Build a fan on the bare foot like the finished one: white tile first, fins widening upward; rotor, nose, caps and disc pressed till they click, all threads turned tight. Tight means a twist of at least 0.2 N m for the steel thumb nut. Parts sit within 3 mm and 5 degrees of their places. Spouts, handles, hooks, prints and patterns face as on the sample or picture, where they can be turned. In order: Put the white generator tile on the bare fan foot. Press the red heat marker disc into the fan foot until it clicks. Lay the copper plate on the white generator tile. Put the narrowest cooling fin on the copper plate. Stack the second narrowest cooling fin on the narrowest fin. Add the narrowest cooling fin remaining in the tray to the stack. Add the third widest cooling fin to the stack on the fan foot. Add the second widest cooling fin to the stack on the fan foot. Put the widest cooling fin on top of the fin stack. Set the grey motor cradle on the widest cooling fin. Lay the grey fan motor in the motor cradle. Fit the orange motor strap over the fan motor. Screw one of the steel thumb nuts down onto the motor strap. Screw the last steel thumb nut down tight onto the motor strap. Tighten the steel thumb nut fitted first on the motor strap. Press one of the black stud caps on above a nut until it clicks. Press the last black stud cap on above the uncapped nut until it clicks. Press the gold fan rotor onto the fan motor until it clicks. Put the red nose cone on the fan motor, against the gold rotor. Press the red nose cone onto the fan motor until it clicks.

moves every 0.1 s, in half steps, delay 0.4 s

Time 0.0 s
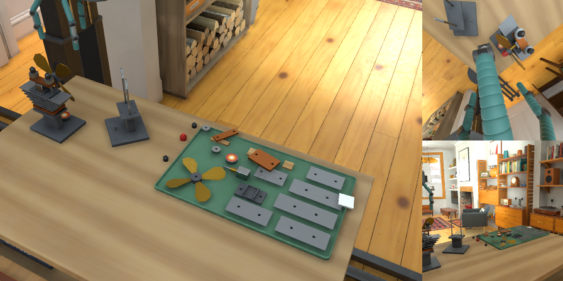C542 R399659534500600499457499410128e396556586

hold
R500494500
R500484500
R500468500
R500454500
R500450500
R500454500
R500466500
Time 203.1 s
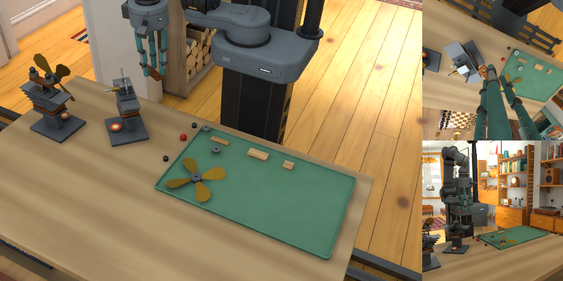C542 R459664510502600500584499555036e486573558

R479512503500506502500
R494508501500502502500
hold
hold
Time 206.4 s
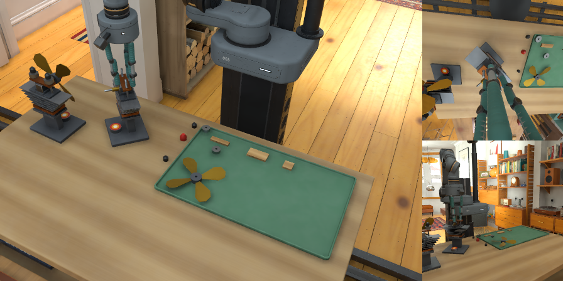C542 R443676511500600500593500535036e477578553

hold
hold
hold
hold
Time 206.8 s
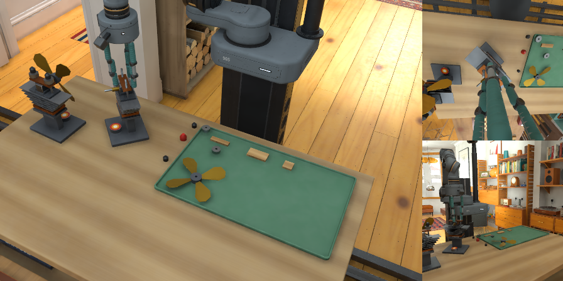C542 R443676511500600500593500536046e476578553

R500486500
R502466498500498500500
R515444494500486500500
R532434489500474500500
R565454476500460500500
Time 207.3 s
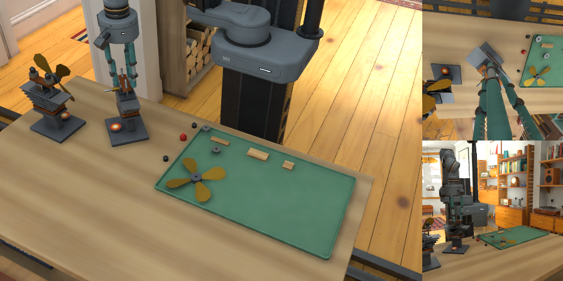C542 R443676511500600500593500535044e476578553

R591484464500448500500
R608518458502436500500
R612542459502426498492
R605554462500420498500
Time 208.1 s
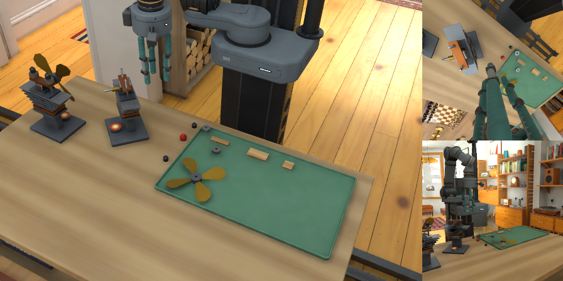C542 R469668501499600501559500581044e488573553

R586586469498428498500e535532431
R575590471498436498500
R561586475498448498500
R541576484498464498500
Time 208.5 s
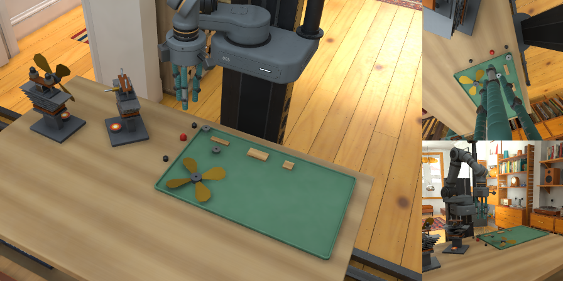C542 R493685492499600501493499600036e495578537

R524564490498476498500
R509546495498488498500
R502528498
R498512500
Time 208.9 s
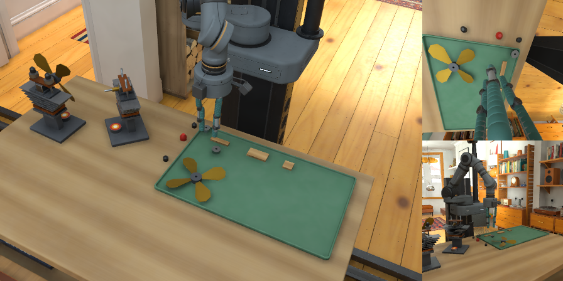C542 R508704486499600501450499587036e503587522

hold
hold
hold
hold
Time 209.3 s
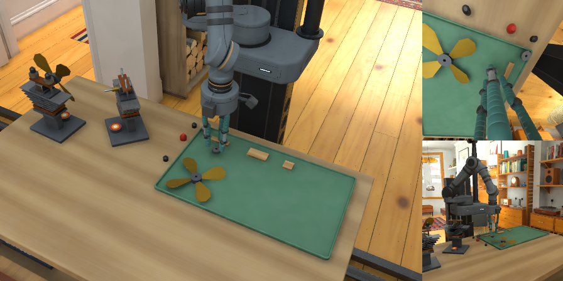C542 R510712485500600501443499582036e504590518

R500502500
R500508500
R500512500
R498510500
R498510500
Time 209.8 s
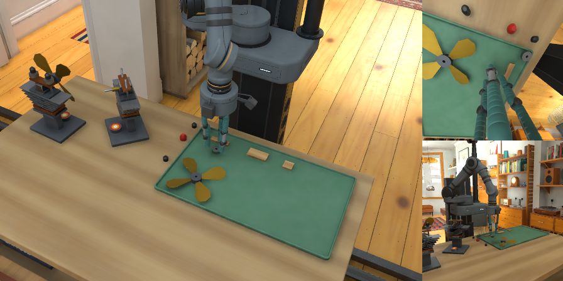C542 R510713485500600500443500582036e504591518

R500510500
R500510500
R500510500
hold
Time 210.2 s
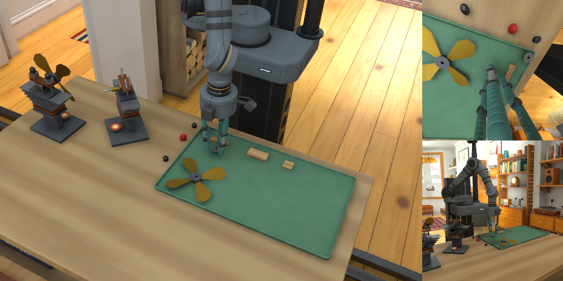C542 R510715485500600500443500582036e504592517

hold
hold
R500500500498500500483
hold
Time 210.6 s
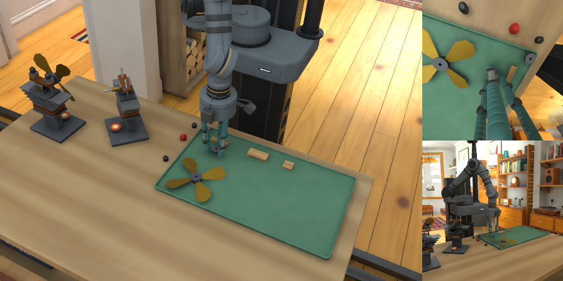C542 R510717485500600500443500582036e504593516

hold
hold
hold
hold
hold
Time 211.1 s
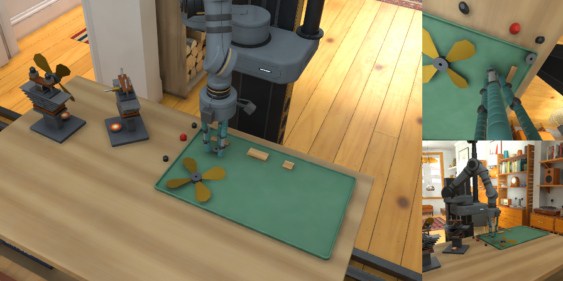C542 R510717485500600499443501582029e504593516

hold
R500484500
R498466502502496500500
R487438506502480500500
R472416514500462500500
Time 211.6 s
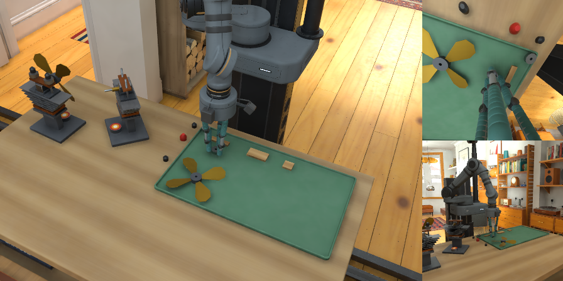C542 R510717485500600499443501582024e504593516

R448412524500440498500
R430420532502424500500
R424428533502416500500
R426438531502414500500
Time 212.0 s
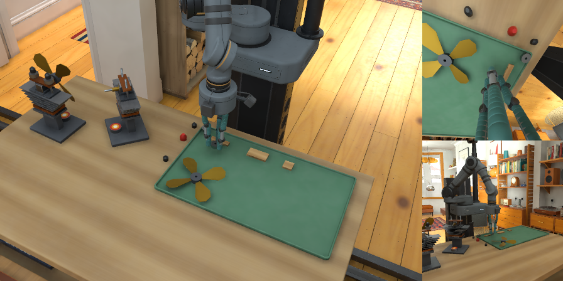C542 R509710486500600500438500579024e503588520

R428446531500412500500
R430452532500410502500
R430456532502412502500
R431456530502412500500
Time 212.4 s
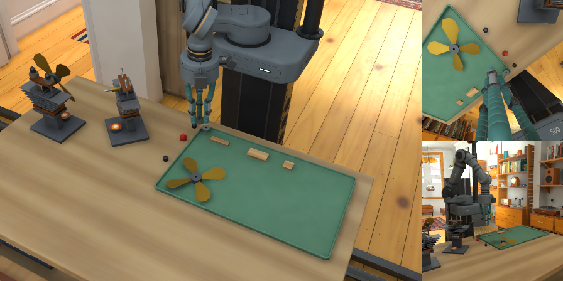C542 R495692492501600499407501536024e494577535

R427456529500412500500
R424456531500412500500
R422456532500412502500
R420456534500412502500
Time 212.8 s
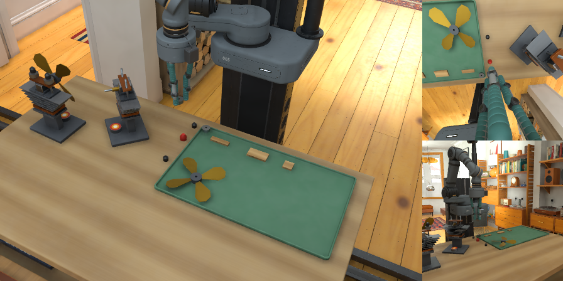C542 R478679500501600500407500462024e489573549

R418456536500420502500
R422460534500430502500
R431466530500446502500
R444474524502462500500
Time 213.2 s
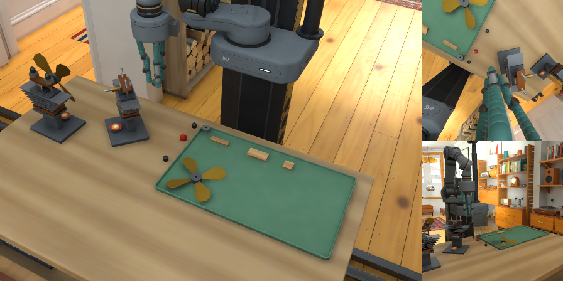C542 R461669507501600499451500413024e486572556

R461484516502476500500
R476492508500486502500
R489496504
hold
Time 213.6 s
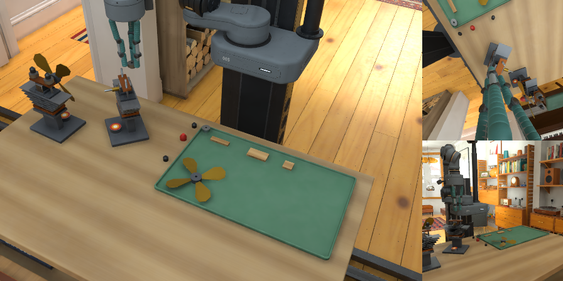C542 R447661514501600499493499400024e482573558

hold
hold
hold
hold
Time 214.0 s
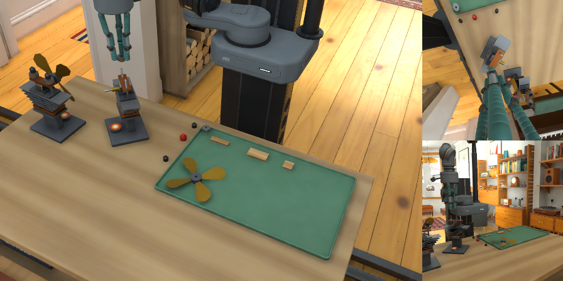C542 R441659517500600500505500400024e480573558

hold
R500502500
R498506500
R496508501
R495510503
R495510503
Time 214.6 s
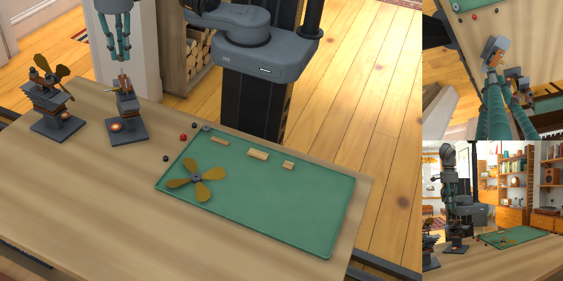C542 R441659516500600500505500400024e480573558

R495510503
R498510502
R500512502
R500512500
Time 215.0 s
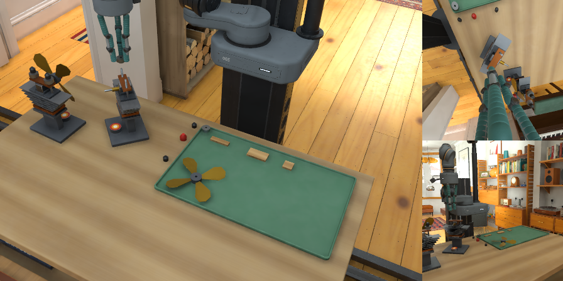C542 R440661517500600500505500400024e479574558

R500510500
R500510500
R500510500
R500510500e496506501
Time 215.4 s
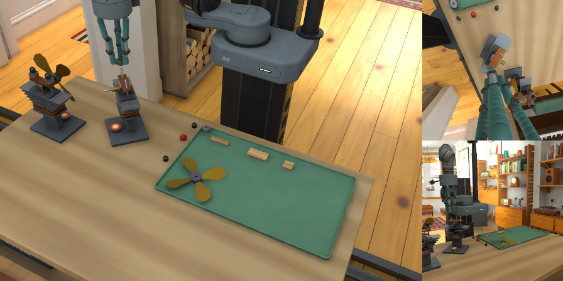C542 R439663517500600500505500400024e479574558

R500510500e494508501
R502510502
R500510500
R500512500
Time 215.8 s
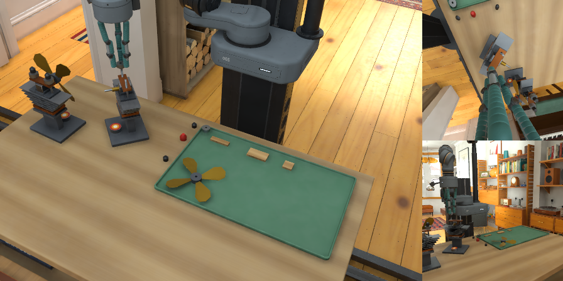C542 R439666517500600500505500400024e478575558

R500512500
R500510500
R500510500
R500512500
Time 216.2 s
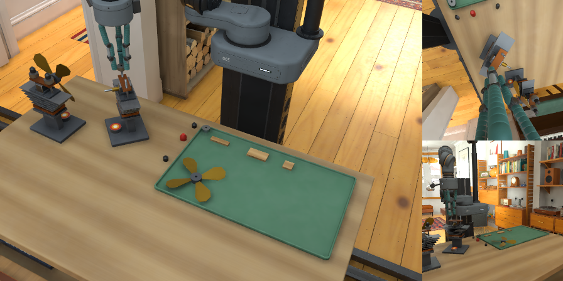C542 R440668517500600500505500400024e478575558

R500512500
R500510500
R500506500
hold
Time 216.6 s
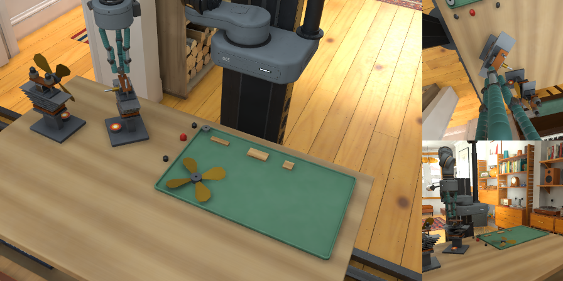C542 R439670517500600500505500400024e477576557

hold
R500504500500522500500
R500504500502546500500
R500504500502572500500
